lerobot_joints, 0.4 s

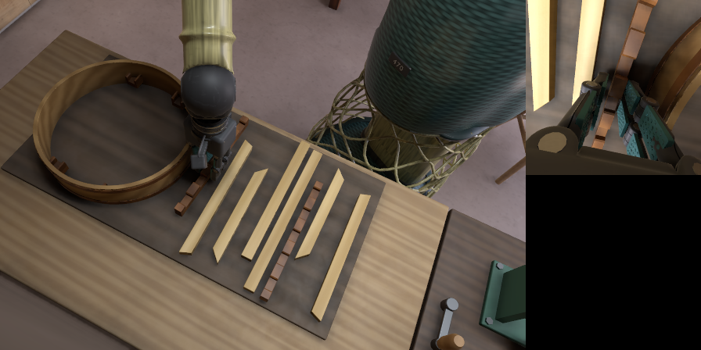R joints 133 17 40 110 -53 -51 33, 668 -24 44, 0 0 -100, 47 -88 0, 25. Torso joints 488. Camera 860 334 768, -33 -34 -88, -83 54 10
{"j1.pos": 133.4, "j2.pos": 16.8, "j3.pos": 40.2, "j4.pos": 110.5, "j5.pos": -52.9, "j6.pos": -50.8, "j7.pos": 32.8, "grip.pos": 22, "t1.pos": 487.8}

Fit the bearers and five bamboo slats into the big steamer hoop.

{"j1.pos": 132.9, "j2.pos": 16.5, "j3.pos": 39.8, "j4.pos": 110.4, "j5.pos": -53.1, "j6.pos": -50.1, "j7.pos": 32.9, "grip.pos": 22, "t1.pos": 487.8}
